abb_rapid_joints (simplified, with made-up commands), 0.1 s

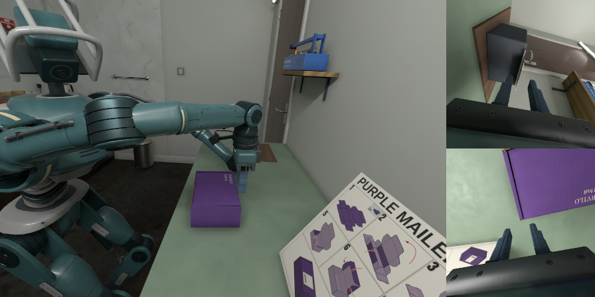R joints 110 14 -112 57 -64 87 36, 588 -117 158, 0 0 -100, -4 100 0, 36. L joints 86 11 -136 44 -146 90 34, 681 380 84, 41 91 1, -1 0 100, 30. Torso joints 320. Base. Camera 516 -637 469, 3 93 -36, 100 -1 5
T_ROB_R: MoveAbsJ [110.0,14.3,-112.2,56.6,-64.4,87.0,35.6], v10, fine, tool0;
T_ROB_R: g_MoveTo 35.8;
T_ROB_L: MoveAbsJ [86.1,11.5,-136.2,44.3,-145.8,89.7,34.3], v10, fine, tool0;
T_ROB_L: g_MoveTo 30.4;
Set_torso [320.0];
Set_base [0.0,0.0,0.0];

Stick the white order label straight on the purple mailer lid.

T_ROB_L: MoveAbsJ [85.0,11.6,-136.4,40.9,-146.0,86.9,33.6], v150, fine, tool0;
Set_base [0.0,-0.1,0.0];
